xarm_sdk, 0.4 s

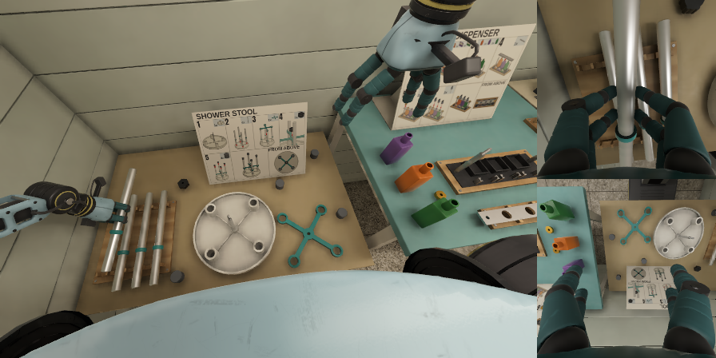R 367 -242 513, 0 0 -100, 0 100 0, 112, tips 19 -66 131, 19 66 131, -19 66 131, -19 -66 131. L 420 442 114, 16 -3 -99, -17 -99 0, 19, tips 19 17 130, 19 -18 131, -19 -18 131, -19 17 131. Base. Camera 118 -10 750, 49 -8 -87, -15 -99 0
right.set_servo_cartesian([367.3, -242.3, 512.5, -180.0, -0.1, 180.0])
right.set_gripper_position(850)
right.move_thumb(18.6, -65.8, 131.2)
right.move_index(18.6, 65.7, 131.2)
right.move_middle(-18.6, 65.7, 131.2)
right.move_ring(-18.6, -65.7, 131.2)
left.set_servo_cartesian([419.8, 442.2, 113.7, 180.0, -9.4, -9.7])
left.set_gripper_position(143)
left.move_thumb(18.6, 16.8, 130.3)
left.move_index(18.6, -18.2, 131.1)
left.move_middle(-18.6, -18.0, 131.2)
left.move_ring(-18.6, 16.9, 130.7)
base.move(0.0, 0.0, 0.0)

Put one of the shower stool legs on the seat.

right.set_servo_cartesian([367.4, -242.2, 512.5, -180.0, -0.1, 180.0])
left.set_servo_cartesian([477.2, 326.6, 160.5, 180.0, -22.8, -23.0])
left.set_gripper_position(31)
left.move_thumb(18.6, 1.6, 124.8)
left.move_index(18.6, 5.8, 119.8)
left.move_middle(-18.6, 6.8, 118.9)
left.move_ring(-18.6, -6.5, 119.6)
